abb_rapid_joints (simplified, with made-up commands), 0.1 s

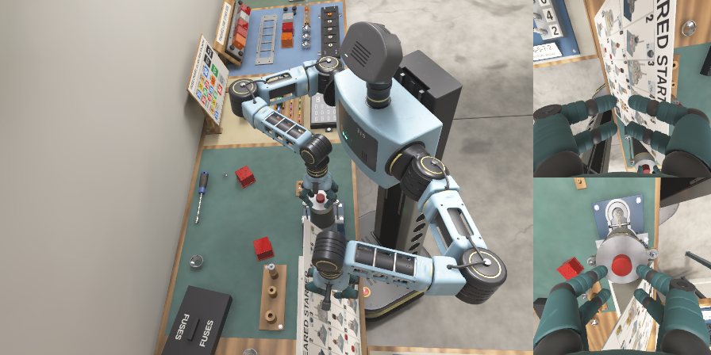R joints 95 13 -89 125 -89 86 149, 273 38 1011, 6 7 -100, -79 61 0, 36, tips 18 -26 131, 19 26 131, -19 24 131, -19 -24 131. L joints 111 78 -95 118 -79 101 1, 396 330 1081, 0 0 -100, 78 -63 0, 11, tips 19 14 109, 19 -14 109, -19 -13 109, -19 13 109. Torso joints 723. Base. Camera 571 689 2124, -14 -59 -80, -89 43 -16
T_ROB_R: MoveAbsJ [95.3,13.4,-89.4,124.8,-89.2,86.0,149.0], v10, fine, tool0;
T_ROB_R: g_MoveTo 35.6;
T_ROB_R: Set_thumb [18.2,-26.0,130.8];
T_ROB_R: Set_index [18.6,25.8,131.2];
T_ROB_R: Set_middle [-18.6,24.5,130.6];
T_ROB_R: Set_ring [-18.6,-24.4,130.9];
T_ROB_L: MoveAbsJ [110.7,78.4,-95.3,117.5,-79.2,101.3,1.1], v10, fine, tool0;
T_ROB_L: g_MoveTo 11.3;
T_ROB_L: Set_thumb [18.6,13.8,109.4];
T_ROB_L: Set_index [18.6,-13.8,109.4];
T_ROB_L: Set_middle [-18.6,-13.1,109.0];
T_ROB_L: Set_ring [-18.6,12.9,108.6];
Set_torso [722.7];
Set_base [0.0,0.0,0.0];

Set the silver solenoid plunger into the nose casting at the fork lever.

T_ROB_R: MoveAbsJ [97.2,13.5,-86.1,124.2,-85.6,88.1,148.5], v150, fine, tool0;
T_ROB_R: g_MoveTo 35.3;
T_ROB_R: Set_thumb [18.2,-26.2,130.8];
T_ROB_R: Set_index [18.6,25.6,131.3];
T_ROB_R: Set_middle [-18.6,25.4,130.8];
T_ROB_R: Set_ring [-18.6,-25.0,131.1];
T_ROB_L: g_MoveTo 11.8;
T_ROB_L: Set_index [18.6,-14.2,109.4];
T_ROB_L: Set_middle [-18.6,-12.5,108.4];
T_ROB_L: Set_ring [-18.6,13.2,108.8];
